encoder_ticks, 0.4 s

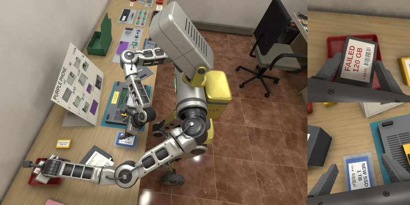R joints 93 -13 -105 103 -121 94 123, 353 113 106, 58 -5 -81, -8 -100 1, 88. L joints 66 32 -60 43 -108 51 -13, 698 314 53, 56 -17 -81, -28 -96 0, 69. Torso joints 392. Base. Camera 236 531 951, -4 -58 -82, -100 -2 6
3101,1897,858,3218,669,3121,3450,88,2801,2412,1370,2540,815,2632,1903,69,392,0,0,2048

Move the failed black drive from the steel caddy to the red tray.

3039,1846,799,3132,632,3097,3481,88,2801,2412,1370,2541,816,2633,1904,61,392,0,0,2048
